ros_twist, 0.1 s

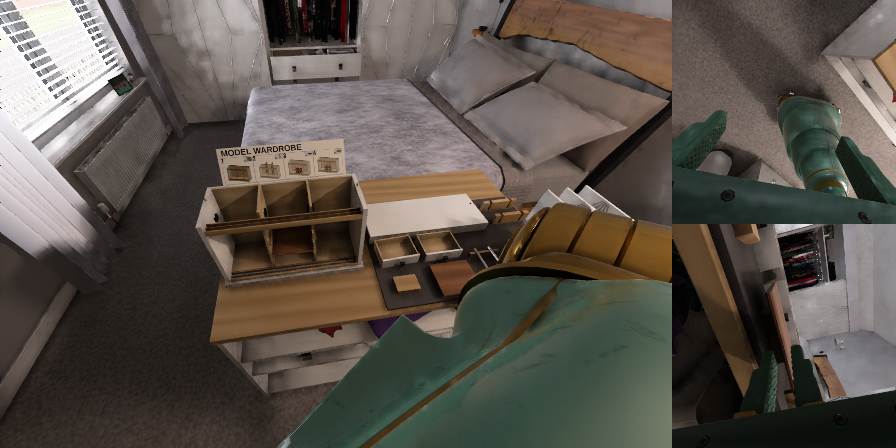R 97 -563 810, 81 -58 0, 0 0 100, 16. L 390 269 1133, 0 0 -100, 0 -100 0, 110. Base. Head -43 46. Camera 93 -55 1482, 51 -47 -72, -68 -73 0

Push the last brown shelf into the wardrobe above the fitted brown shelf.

right_twist: {linear: {x: 0.045, y: -0.035, z: -0.002}, angular: {x: 0.00, y: 0.00, z: 0.00}}
right_gripper: {position: 0.016}
left_twist: {linear: {x: 0.000, y: 0.000, z: 0.000}, angular: {x: 0.00, y: 0.00, z: 0.00}}
left_gripper: {position: 0.110}
cmd_vel: {linear: {x: 0.000, y: 0.000}, angular: {z: 0.00}}
head: {pan: 0.00, tilt: 0.00}
